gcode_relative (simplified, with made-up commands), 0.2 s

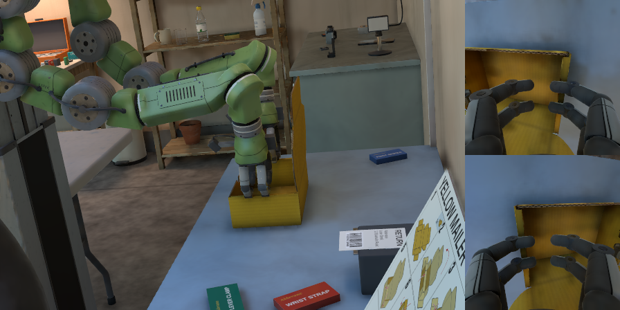R 497 -84 74, 1 24 -97, -3 97 24, 21, tips 18 -18 128, 18 20 131, -18 20 131, -18 -18 129. L 491 84 73, 2 -24 -97, -2 97 -24, 21, tips 19 17 127, 18 -20 130, -18 -20 130, -18 17 128. Base. Camera 766 -1410 594, -22 93 -30, 97 19 -13

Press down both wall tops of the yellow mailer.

T1 G91 G1 X3.4 Y-0.2 Z20.8 A0.0 B0.2 C0.0 S25.8
T1 M100 (thumb) 0.0 -1.3 1.1
T2 G91 G1 X2.9 Y0.1 Z20.6 A0.0 B0.2 C0.0 S27.5
T2 M100 (thumb) 0.0 0.9 1.0
T2 M100 (ring) 0.0 1.7 1.2
